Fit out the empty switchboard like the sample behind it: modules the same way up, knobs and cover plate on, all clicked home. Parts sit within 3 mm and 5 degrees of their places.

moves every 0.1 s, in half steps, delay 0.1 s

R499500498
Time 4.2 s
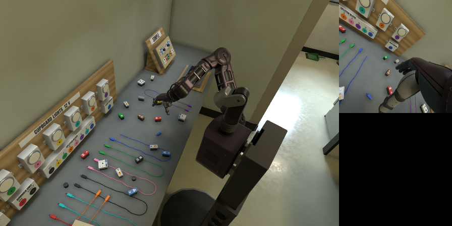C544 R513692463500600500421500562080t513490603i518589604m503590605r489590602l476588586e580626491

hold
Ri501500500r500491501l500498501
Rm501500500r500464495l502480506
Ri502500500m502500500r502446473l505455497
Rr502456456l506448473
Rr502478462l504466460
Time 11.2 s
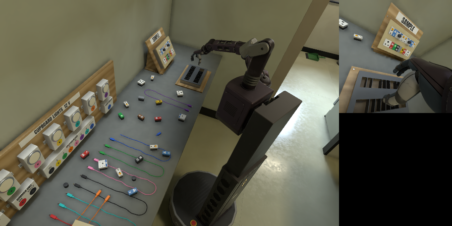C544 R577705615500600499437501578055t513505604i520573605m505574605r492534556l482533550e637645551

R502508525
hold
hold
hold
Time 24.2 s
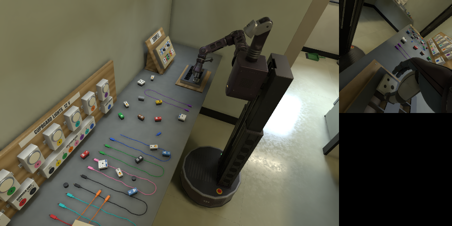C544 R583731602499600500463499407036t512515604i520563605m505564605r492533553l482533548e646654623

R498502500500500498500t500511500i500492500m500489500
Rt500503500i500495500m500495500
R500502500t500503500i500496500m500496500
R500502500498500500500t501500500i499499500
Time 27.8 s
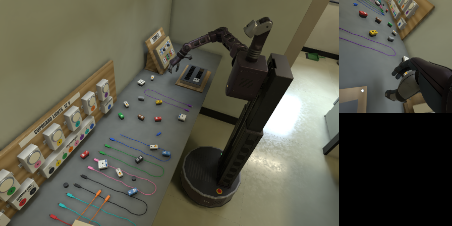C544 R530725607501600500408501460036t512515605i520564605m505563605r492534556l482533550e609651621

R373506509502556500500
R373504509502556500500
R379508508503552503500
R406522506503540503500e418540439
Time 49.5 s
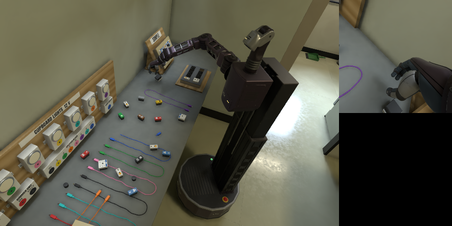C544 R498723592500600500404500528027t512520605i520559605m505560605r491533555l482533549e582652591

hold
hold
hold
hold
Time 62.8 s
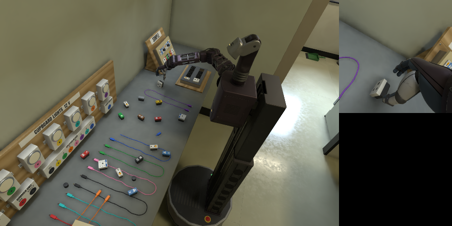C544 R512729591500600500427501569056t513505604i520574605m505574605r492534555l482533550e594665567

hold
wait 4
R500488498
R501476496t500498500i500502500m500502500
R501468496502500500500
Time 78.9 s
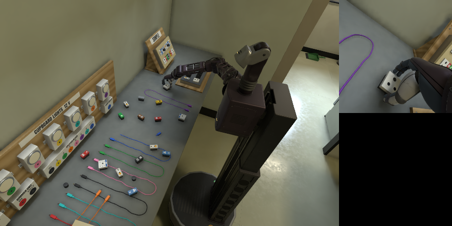C544 R525744584501600499426501568041t512512605i520566605m505566605r492534556l482532550e601671551

R501502496t500503500i500499500m500499500
Rt501507499i500499499m500500499r500500498l500501499
Rt501512498i499497499m500498499l500500498
Rm500496499r500500497l501500498
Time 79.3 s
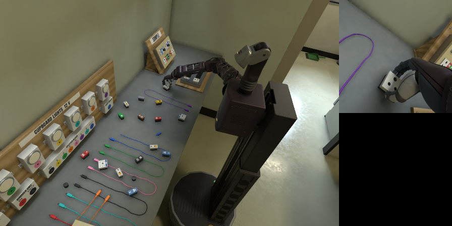C544 R526744584501600499426501568040t513513604i520566605m505567605r492534554l482533549e601671551

Rt501512498i499493499m500493499l501500498
Ri500493500r500500498l501500498
Rr500500498l500500498
R499492498m500494499r500500498l500500498
R499476498
R500446498r500500498l500500498
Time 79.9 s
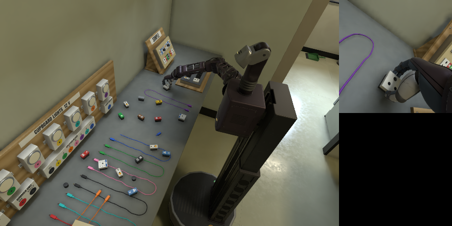C544 R525743584501600499426501568039t513514604i520566605m505566605r492533551l482533546e601670551

R502414499501500502500
R501406496
R501420496r500501498l500501499
R500448498
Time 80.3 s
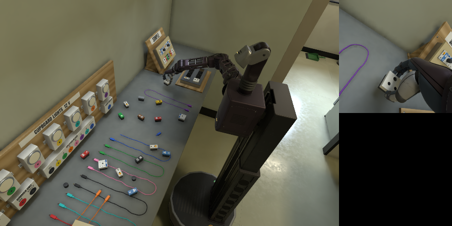C544 R525727584499600500426499568039t513514604i520566605m505566605r492533549l482533544e606662553

R500476498
hold
hold
hold
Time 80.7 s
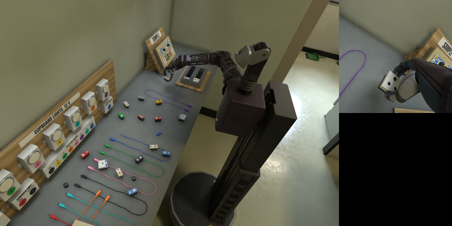C544 R525723584500600500426500568039t513514604i520566605m505566605r492534548l482534544e607661553

B497494498
B493484494
B487473490
B482464486
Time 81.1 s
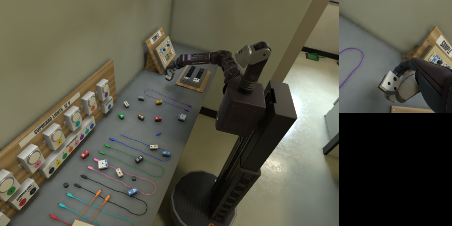C544 R531723590500600500427500569039t513514604i520566605m505566605r492534548l482534544e613661558

B478456483
B477451482
B475449481
B475449480
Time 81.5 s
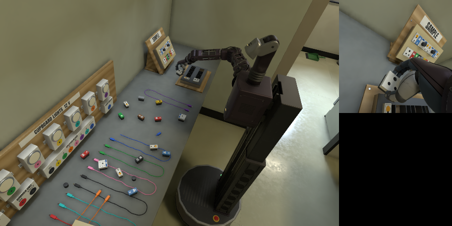C544 R555723612500600500431500572039t513514604i520566605m505566605r492534548l482534544e634661575

B476452481
B479457484
B483464487
B488474490
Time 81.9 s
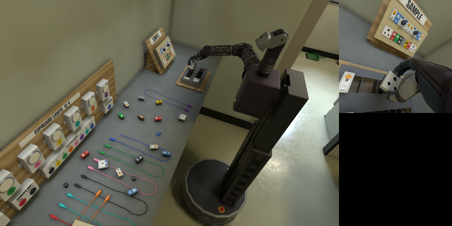C544 R580723632499600500435500576039t513514604i520566605m505566605r492534548l482534544e655661590

R495498497 B493484494
hold
hold
hold
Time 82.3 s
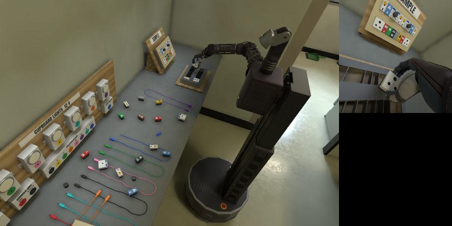C544 R582723634500600500436500576039t513514604i520566605m505566605r492534548l482534544e659661593

hold
hold
hold
hold
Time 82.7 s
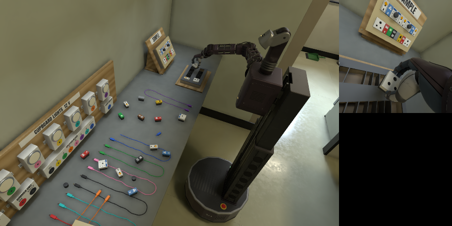C544 R582723634500600500436500576039t513514604i520566605m505566605r492534548l482534544e659661593

hold
R515498506500486500500
R533500518500472500500
R549500528500458500500
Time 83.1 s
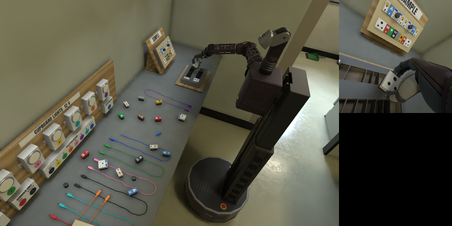C544 R586723637500600500426500568039t513514604i520566605m505566605r492534548l482534544e661659593

R556498532500450500500
R558500532500448500500
R547510528502456500500
R534520520502466500500
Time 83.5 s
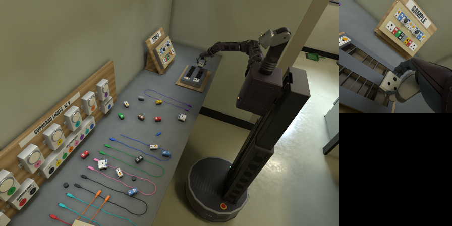C544 R597724643500600500410500543039t513514604i520566605m505566605r492534548l482534544e664657593

R517524508
R504520499
R499510496
hold
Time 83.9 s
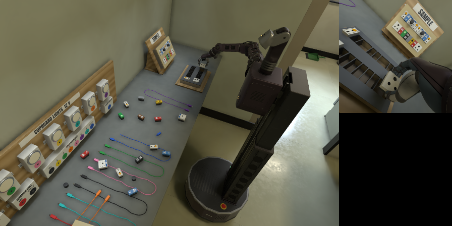C544 R599728644500600500407500536039t513514604i520566605m505566605r492534548l482534544e663659593

hold
R499502498
R500506498500498502500
R500512498497500503500
R500518498497500503500
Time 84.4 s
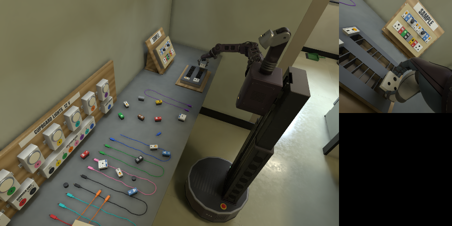C544 R599729645499600500407499536039t513514604i520566605m505566605r492534548l482534544e663660593

R500522498
R500520498
R500514498
R499506496
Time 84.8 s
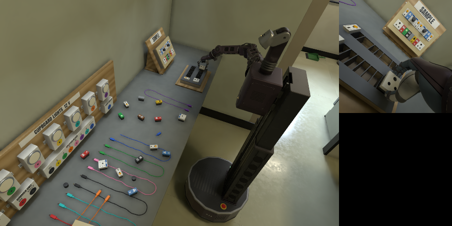C544 R599734645498600498407499536039t513514604i520566605m505566605r492534548l482534544e661663592

R499502496
hold
hold
hold
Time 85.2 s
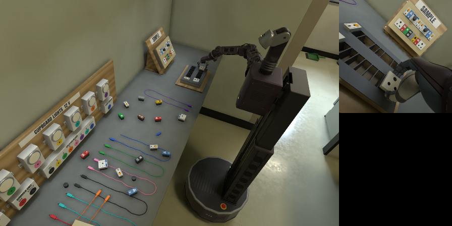C544 R599734644498600499407499536039t513513604i520565605m505566605r492534548l482534544e661663592

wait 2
R500502498
R500506498
R499508498
R499508498t501509499i499495499m500496499r500501500l500501499
R499506498t500503500i500498500m500499500l500501500
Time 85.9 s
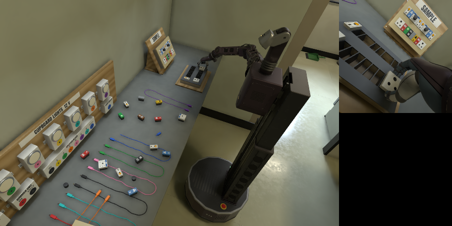C544 R599736645498600499407499536039t513513604i520565605m505566605r492534548l482534543e661664592

Rt500499500i500501500m500501500r500499500l500500501
R499496498t500497500i500503500m500503500r500499500l500499501
R499488498t500496500i500505500m500504500l500499500
R499476498i500504500
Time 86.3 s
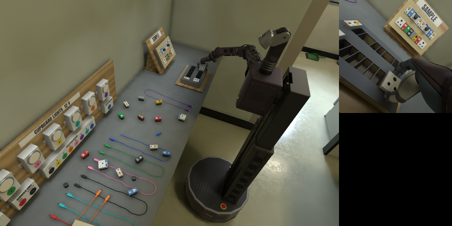C544 R599736645498600499407499536044t513511604i520568605m506568605r492534548l482534544e661664592

R501468496t500507500i500493500m500494500r500500508l501499506
R501476496t500513500i500488500m500488500
R501490496502500500500i500488500m500488500
R500500498502500499500t500511500i500491500m500489500
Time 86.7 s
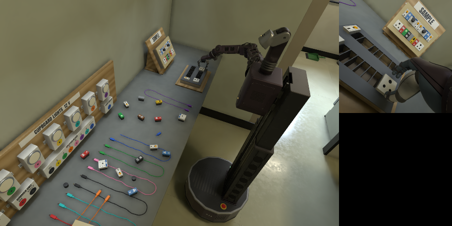C544 R599731644498600499407499536031t513517605i520561606m506561605r492534555l482533549e662661592

R500502498t500503500i500494500m500495500
R499502498t500503500i500495500m500496500
R500502498502500500500t500501499i500498499
Rt500507498i499496499m500497499r500500498l500500499
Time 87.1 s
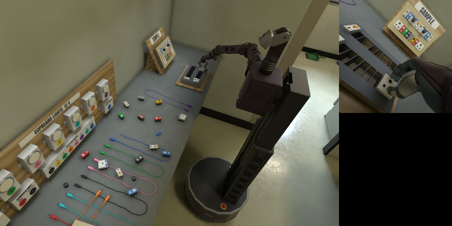C544 R599732644499600500407499536017t513523605i520554606m506554605r492534556l482533550e662662592

R501502496t500501500i500499500m500499500r499500500l500500501
R499506496t500504499i500497499m500498499r500500499l500500499
R499510498t501507498i500496499m499496499r500500497l500500498
R499512498t500499501i500501501m500501501r500500501l500500501
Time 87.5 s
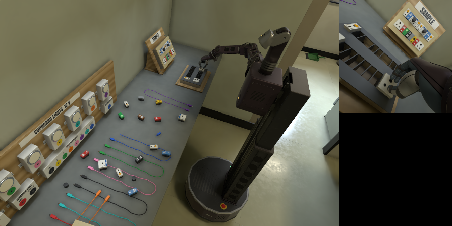C544 R599733644498600500407498536011t513527604i520551605m506552605r492534555l482533550e662662592

R499514498i500503501m500502501r500500501l500500501
R499514498
R500518498
R500526498t499496501i500502500m500502500
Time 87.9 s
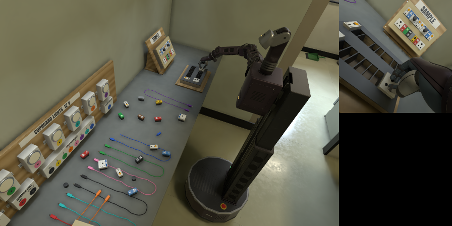C544 R599735644498600501407498536009t513529604i520551605m505552605r492534555l482533550e661664592

R500530498t499495501i500503500
R499530498t499494502i500502501
R497526497t498489502i500505501m500504501
R497508497t498488502i500505501m500504501
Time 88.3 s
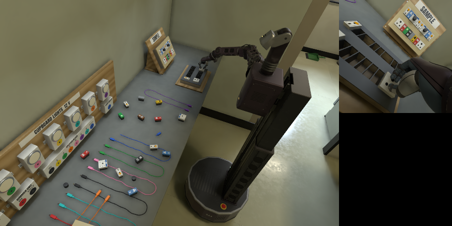C544 R599735644497600501407497536010t513530603i520553605m505553605r492534555l482533550e661665592

R499490498t498487502i501506501
R499486498t499486502i501506501
Ri500502500
Rt501502500i500499500m500499500
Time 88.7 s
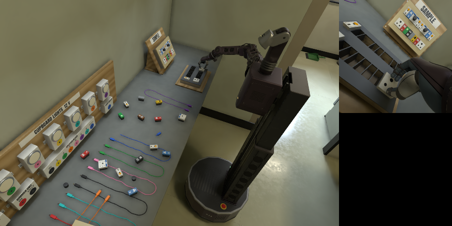C544 R599734645498600500407499536027t512517605i520558606m505557606r492534555l482533550e662662592

Rt501506500i500497500
hold
R500496500
R499488498t500502499
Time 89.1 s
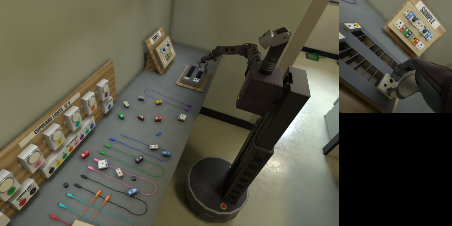C544 R599733644498600500407498536021t513522605i520556606m505556606r492534555l482533550e662662592

R499474498500500498500t500493499i500508499m500508499
R499458496m500508500
R500454498500500498500
R499460498500500498500
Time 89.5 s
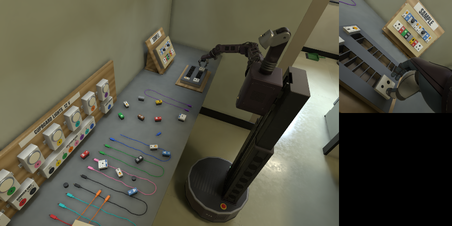C544 R599727644499600501407499536033t513517604i520562605m505562605r492534555l482533550e664658592

R499472498
R499486498500500498500
hold
hold
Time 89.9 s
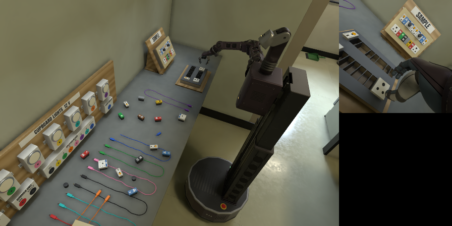C544 R599723644501600501407500536036t513515604i520564605m505564605r492534555l482533550e665656593

hold
B499503504
B497512516
B492524532
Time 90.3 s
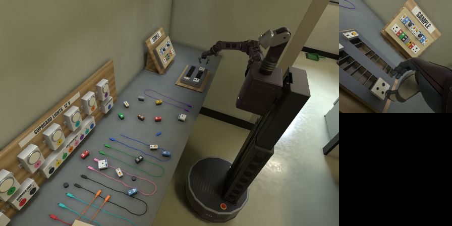C544 R598723644501600501406500535036t513515604i520564605m505564605r492534555l482533550e662656591

R496494491500500500500 B488536547
B484545559
B483550566
B482551569
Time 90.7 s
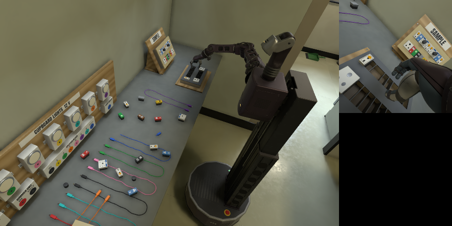C544 R568723611501600500402500518036t513515604i520564605m505564605r492534555l482533550e643656572

B483549566
B484544559
B487536548
B491525535
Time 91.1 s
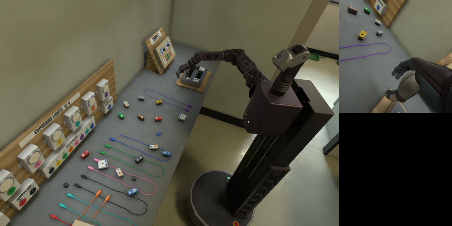C544 R547723578501600501400501502036t513515604i520564605m505564605r492534555l482533550e625657549

B496512517
hold
hold
hold
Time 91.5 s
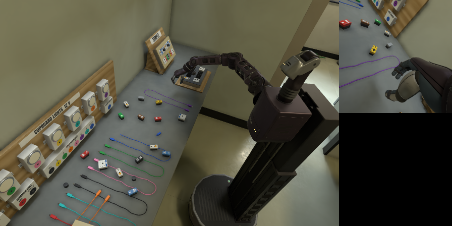C544 R542723569500600501400500497036t513515604i520564605m505564605r492534555l482533550e623657545

hold
hold
hold
hold
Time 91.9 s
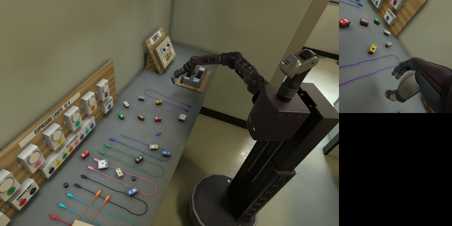C544 R542723568500600501400500497036t513515604i520564605m505564605r492534555l482533550e623657546

R487502487500514500500
R472504469500530500500
R458504453500546500500
R451504447500554500500
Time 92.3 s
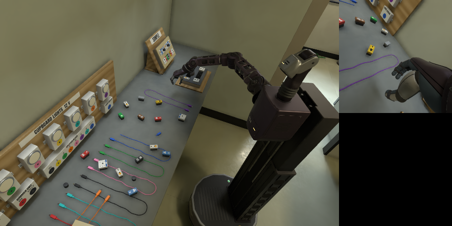C544 R539724565501600500401501511036t513515604i520564605m505564605r492534555l482533550e621658545

R442506441500562500500
R433508435500574500500
R421508426501584502500
R418506423501588502500
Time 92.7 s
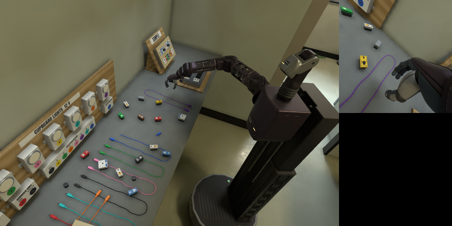C544 R527725553501600499416501554036t513515604i520564605m505564605r492534555l482533550e609668540

R425512427502584500500
R442524441502566500500
R462536460502544500500
R484538480500522500500
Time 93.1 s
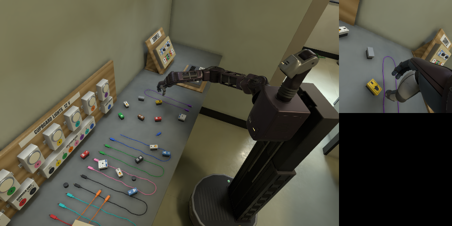C544 R512729539500600500454500589036t513515604i520564605m505564605r492534555l482533550e590678526

R497532493
R504518499
hold
hold
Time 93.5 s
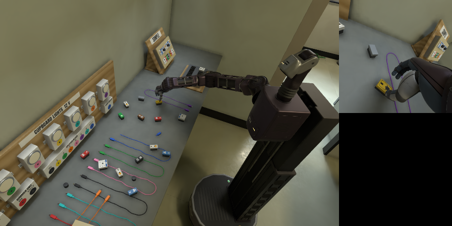C544 R511735538500600499459501591036t513515604i520564605m505564605r492534555l482533550e589680523

hold
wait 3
R502498500
hold
hold
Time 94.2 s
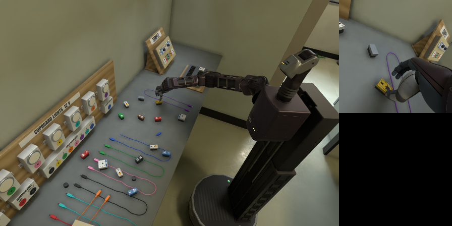C544 R511735538500600499459501591036t513515604i520564605m505564605r492534555l482533550e589680523

hold
R502506499502502500500
R502518499502504500500
R503532497500506500500
R503540497500506500500
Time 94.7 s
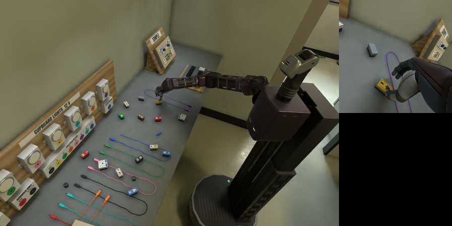C544 R511737539500600500461500592036t513515604i520564605m505564605r492534555l482533550e588682522

R502536499
R502522499t500506500i500495500m500494499
R502512499t500512501i500489501m500488500
Rt500512500i500489500m500488500
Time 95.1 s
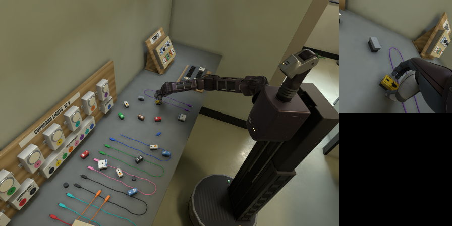C544 R511744538500600500463500593031t513518604i520561605m505561605r492534555l482533550e587684519

R502502499t500508500i500491500m500493500
Rt500504498i499499499m500498498
Rt501509497i499498499m500497498r500500498l500500498
Rt501513496i499497498m500495497l501500498
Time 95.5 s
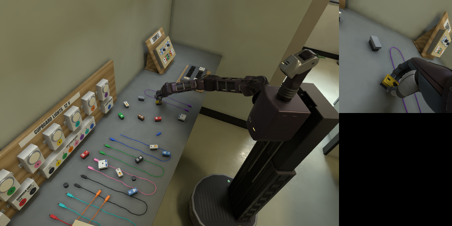C544 R511744538500600500463500593019t513523605i520555606m505554605r492534555l482533550e587684519

Rt501511497i499496499r500500497
Rt501511497i499494499m499494498l501500498
Rr500500498
R500490498r500500498l500500498
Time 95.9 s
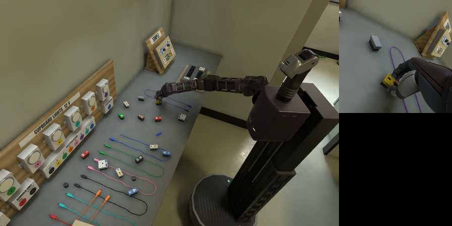C544 R511744538500600500463500593017t513524604i520555605m505554605r492534552l483533547e587684519

R500474498m500494498r500500498l500500498e500484510
R500446498e503472521
R500414498r500500498l500500498e505458530
R502404499e502442533
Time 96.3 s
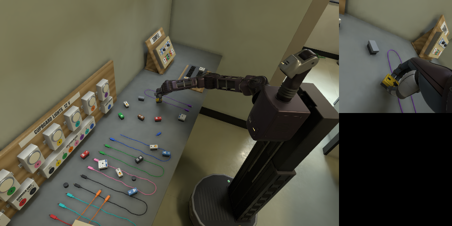C544 R511735538500600500463500593017t513524604i520555606m505554605r492534550l482533545e588679523

R500418498e497434528
R502446499t500511497r500501498l500501499e495446519
R502476499
hold
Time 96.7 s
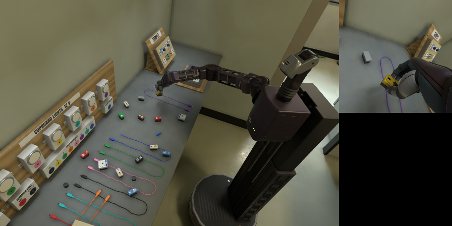C544 R511723538500600500463500593017t512524604i520555606m505554605r492534548l482534543e588669527

hold
hold
Rr499501499l500501499 B499498500
B496493500
B492485500
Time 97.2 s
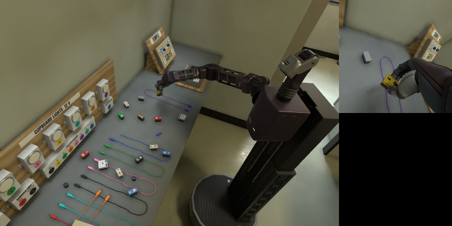C544 R512723539500600500463500593017t512524604i520555606m505554605r491535547l482535543e588669528

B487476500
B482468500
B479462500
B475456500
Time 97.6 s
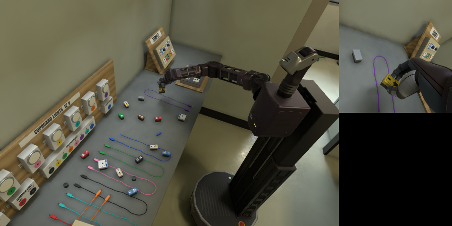C544 R517723550500600500463500593017t512524604i520555606m505554605r491535547l482535543e595669541

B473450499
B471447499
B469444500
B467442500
